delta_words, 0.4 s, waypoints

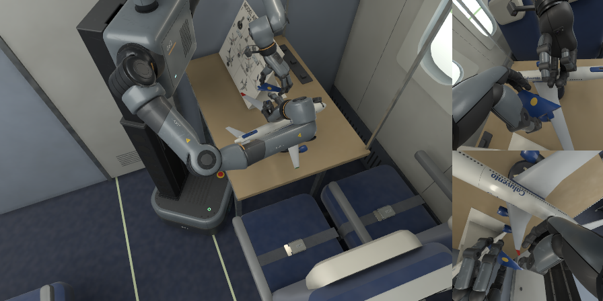R 110 867 784, -38 12 92, -21 95 -21, 19, tips 16 29 124, 25 65 125, 6 64 125, -13 40 66. L 125 869 851, -18 98 -6, -86 -13 49, 65, tips 16 -6 123, 27 -85 125, 6 -91 124, -13 -42 58. Base. Camera 1939, -5 84 55, 100 6 0

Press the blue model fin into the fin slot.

R up 3 away 17 tipright 2 open 3t500499500i500502500m500502500r500500500 L right 0 close 15t500493500i500500500m500506500r500500500 B500500500
